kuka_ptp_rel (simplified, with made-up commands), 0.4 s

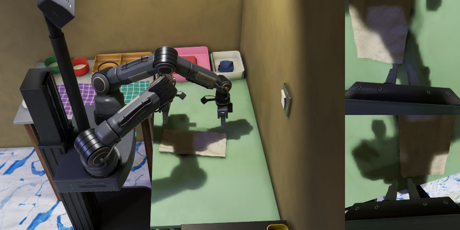R joints -36 79 33 78 -52 72 96, 311 189 62, -5 -20 -98, -10 -98 20, 24. L joints -27 69 -48 74 -138 -53 -28, 591 146 60, 4 -15 -99, 10 98 -14, 24. Torso joints 537. Base. Camera 435 -1176 1368, -5 73 -68, 100 1 -6

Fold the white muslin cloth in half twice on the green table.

R: PTP_REL {A1 2.78, A2 -3.88, A3 0.44, A4 7.80, A5 -2.95, A6 -3.78, A7 -4.34}
L: PTP_REL {A1 -3.46, A2 -1.34, A3 -3.16, A4 5.32, A5 0.67, A6 0.28, A7 6.99}
